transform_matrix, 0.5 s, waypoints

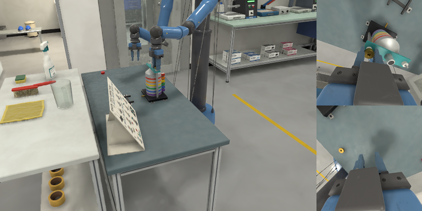R 543 -177 169, 19 15 -97, 62 -79 0, 34. L 715 197 237, 0 -1 -100, -27 -96 1, 28. Base. Camera 1893 1248 822, -66 -58 -48, -65 76 -2
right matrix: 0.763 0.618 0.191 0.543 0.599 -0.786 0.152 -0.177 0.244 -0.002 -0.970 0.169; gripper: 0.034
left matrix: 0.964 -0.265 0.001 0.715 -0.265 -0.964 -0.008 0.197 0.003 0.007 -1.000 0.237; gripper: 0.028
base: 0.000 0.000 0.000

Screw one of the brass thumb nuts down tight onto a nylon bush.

left matrix: 0.198 -0.980 -0.006 0.715 -0.980 -0.198 -0.005 0.196 0.003 0.007 -1.000 0.237; gripper: 0.022
